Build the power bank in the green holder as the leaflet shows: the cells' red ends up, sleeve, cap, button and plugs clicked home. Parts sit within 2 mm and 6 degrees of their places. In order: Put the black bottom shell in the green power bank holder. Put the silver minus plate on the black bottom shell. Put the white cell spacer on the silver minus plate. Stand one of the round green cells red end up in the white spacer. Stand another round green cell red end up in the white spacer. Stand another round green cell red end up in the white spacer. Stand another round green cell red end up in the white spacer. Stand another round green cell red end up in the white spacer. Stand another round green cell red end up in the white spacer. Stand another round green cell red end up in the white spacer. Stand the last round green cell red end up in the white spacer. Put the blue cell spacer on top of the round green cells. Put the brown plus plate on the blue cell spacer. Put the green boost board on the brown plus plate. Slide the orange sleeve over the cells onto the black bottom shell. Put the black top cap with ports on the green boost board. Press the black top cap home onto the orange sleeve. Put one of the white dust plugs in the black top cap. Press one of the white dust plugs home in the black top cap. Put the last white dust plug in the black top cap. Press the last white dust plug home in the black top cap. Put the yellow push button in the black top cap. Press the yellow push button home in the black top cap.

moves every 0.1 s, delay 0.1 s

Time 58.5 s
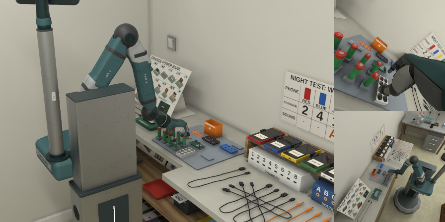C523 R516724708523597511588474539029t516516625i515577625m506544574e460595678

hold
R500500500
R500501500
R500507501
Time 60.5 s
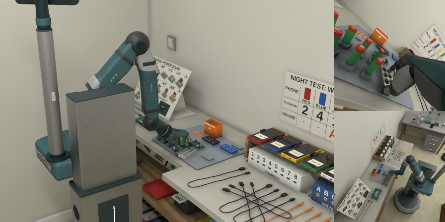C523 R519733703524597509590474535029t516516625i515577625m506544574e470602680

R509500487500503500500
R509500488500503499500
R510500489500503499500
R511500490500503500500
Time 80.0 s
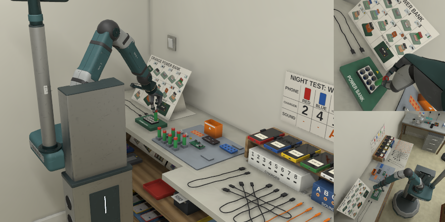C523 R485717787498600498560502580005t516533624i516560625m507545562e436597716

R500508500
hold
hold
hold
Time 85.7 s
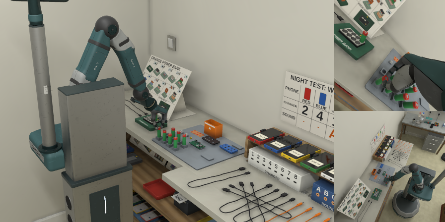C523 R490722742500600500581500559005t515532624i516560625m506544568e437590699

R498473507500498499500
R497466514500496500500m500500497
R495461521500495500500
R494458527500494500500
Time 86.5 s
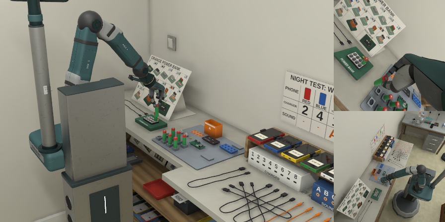C523 R487696759500600500572500570005t515532624i516560625m506545563e422584691

R487499554500490500500
R487502553501491500500
R489512545501493500500
R491523534501495500500
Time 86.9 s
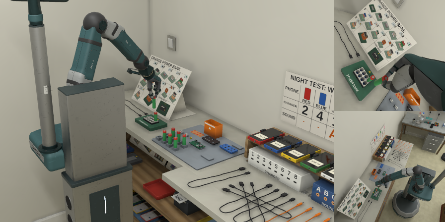C523 R483695781500600500560500580005t515532624i516560625m506545563e426587701

R494531520
R497535508501499500500
R498533502
R499527500
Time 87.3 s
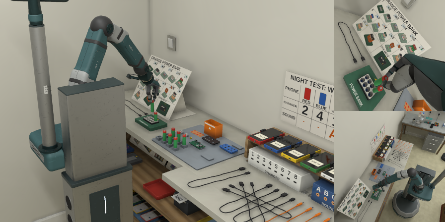C523 R480706791500600500556500583005t515532624i516560625m506545563e431593712

R499515500
R500505500
hold
hold
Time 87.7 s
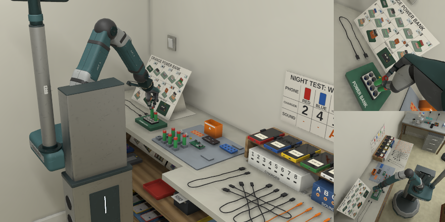C523 R480714791500600500556500583005t515532624i516560625m506545563e433596716

R503501500499501501500
R506502499499502502500
R506503499499502502500
R504504500
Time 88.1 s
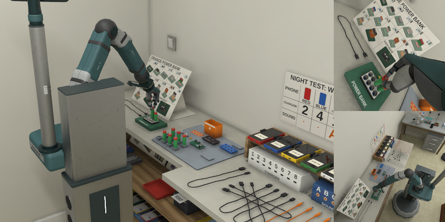C523 R481714791499600499558501582005t515532624i516560625m506545563e434597716

R502505500500501500500
R501505500
hold
R500501500
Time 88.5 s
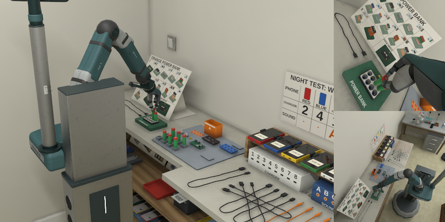C523 R482716791498600499559502581005t515532624i516560625m506545563e436598718

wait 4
R499499500
hold
Rt502512497i501490497
hold
hold
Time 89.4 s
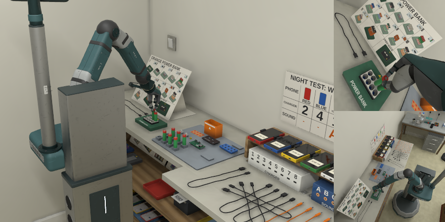C523 R482717791498600499559502581005t515532624i516560625m506545563e436598718

hold
R500501500
hold
hold
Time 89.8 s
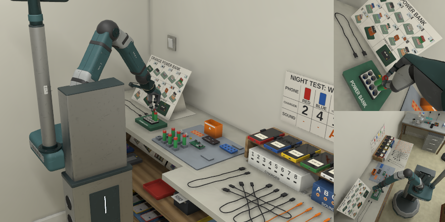C523 R482717791498600499559502581005t516533624i516560625m506545563e436598718

hold
R500504500
R500508500
R500507500
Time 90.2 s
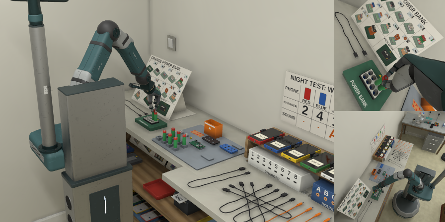C523 R482718791498600499559502581005t516533624i516560625m506545563e436598718

hold
R499500500
hold
Rt501508497i502491497
Rt500503499i500497499
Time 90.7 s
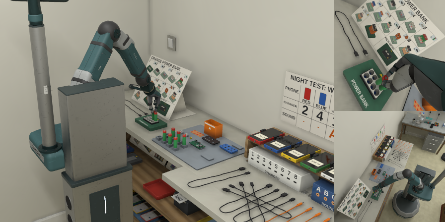C523 R482719791498600499559502581005t516533624i516560625m506545563e436599719

Rt500499500i500501500
Rt500497500i499503500
hold
hold
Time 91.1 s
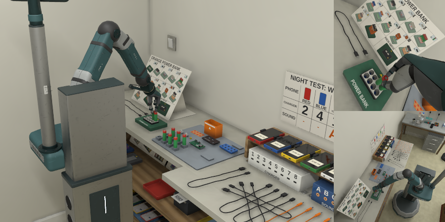C523 R482719791498600499559502581008t516531624i515562625m506545563e436599719

Ri500501500m500499503
Ri500501500m500500504
Rt500499501i500501500m500499508
hold
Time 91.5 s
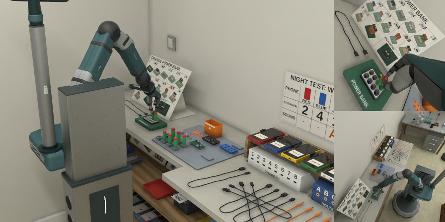C523 R482719791498600499559502581010t515530624i515564625m506544565e436599719

Rm500501504
R500499500t500498500i500502500m500500502
R500491500m500500502
R501483497m500500502
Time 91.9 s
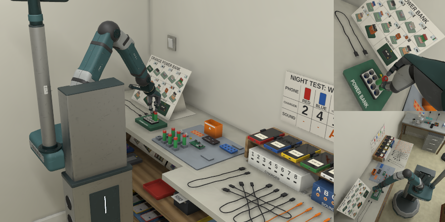C523 R482719791498600499559502581011t515528625i515565625m506544571e436599719

R508481484500503500500m500500502
R515484470500506500500m500500502
R521487459500509500500
R524491454500510500500
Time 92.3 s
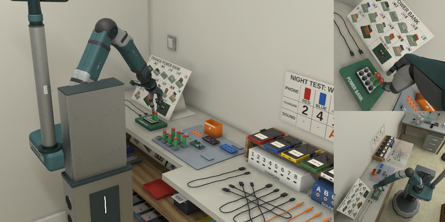C523 R484713786498600499561502579013t515527624i515567625m506544573e434595712

R525495452500511499500
R526498450500511499500
R526500449499511499500
R526502450499512500500
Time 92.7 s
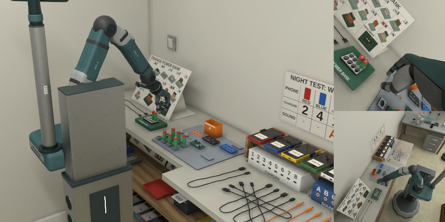C523 R495710765499600500574501567013t515527624i515567625m506544574e435590703

R527506450499512500500
R526509451500512499500
R520513461500509499500
R513515474499506499500
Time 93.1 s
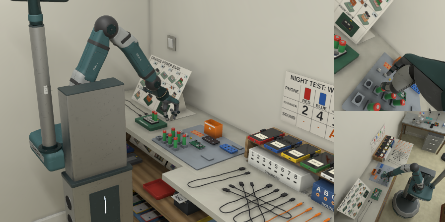C523 R506712745499600501585500553013t515527624i515567625m506544574e438590696

R507511487
hold
R501500497
hold
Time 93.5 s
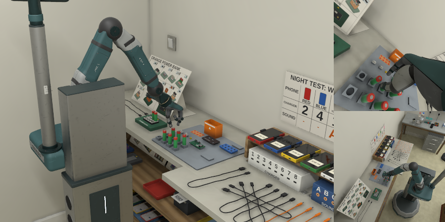C523 R509716738500600500587500549013t515527624i515567625m506544574e441591696

hold
hold
R497506506500499500500
R494511511500497500500
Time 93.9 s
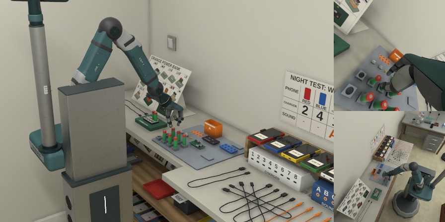C523 R509716738500600500587500549013t515527624i515567625m506544574e441591696

R495514509
R498513503
R499508500
hold
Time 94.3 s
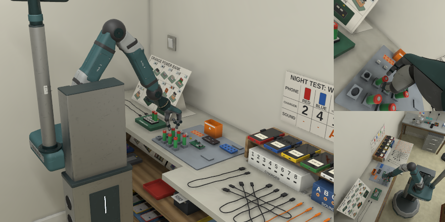C523 R507722740500600500586500551013t515527624i515567625m506544574e445594699

hold
hold
Rt500505500i500495500
hold
Rt500505500i500495500
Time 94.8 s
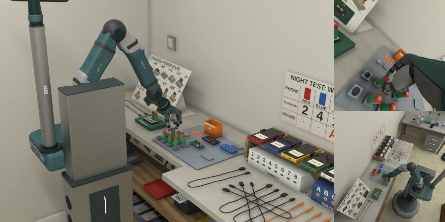C523 R507722741500600500586500551010t515529624i515565626m506544574e445594699

Rt500504500i501495500
Rt500499500i500499500
Rt500504498i500495498m500500499
Rt501510497i501490497m500500497
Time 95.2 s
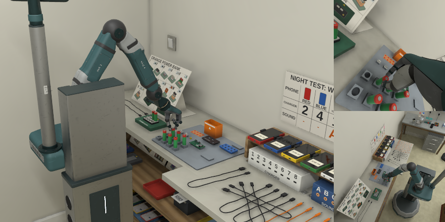C523 R507722741500600500586500551007t515531625i516562626m506544574e445594699

Rt501514496i502488496
Rm500500497
Ri502488496m500500497
Rm500500497
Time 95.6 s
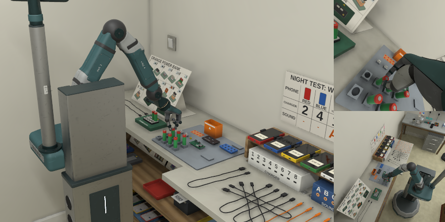C523 R507722741500600500586500551005t515533624i516561625m506544571e445594699

Rm500500497
Rm500500497
R500498500
R500492500m500500497
R499483502
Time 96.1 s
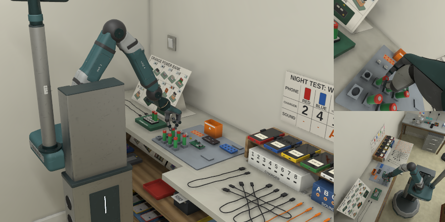C523 R507722741500600500586500551005t515533624i516561625m507544567e445594699

R496474508500498500500m500500497
R492468515500496500500
R488463522500494500500
R485460527500493500500
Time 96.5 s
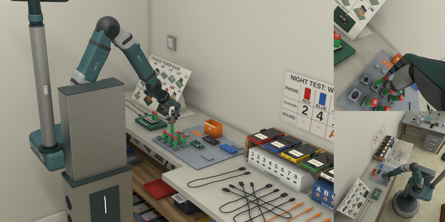C523 R506711744500600500584500554005t515533624i516561625m507544564e437589696

R481464533500491500500
R478472539500490501500
R476483545500489501500
R474492548500488500500
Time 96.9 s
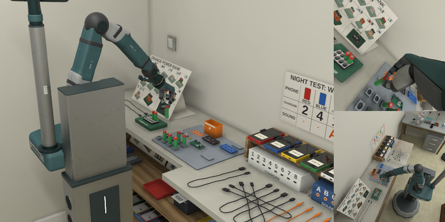C523 R498697757500600500577500564005t515533624i516561625m507544563e427586694

R472498548500488500500
R471500549501489500500
R471501550501489500500
R472503548500490501500
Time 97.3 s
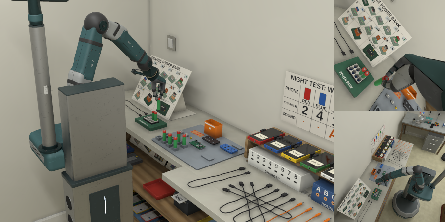C523 R489694774500600499566500575005t515533624i516561625m507544563e427587700

R476512541500492501500
R481523532501494500500
R488532519501496500500
R494535507
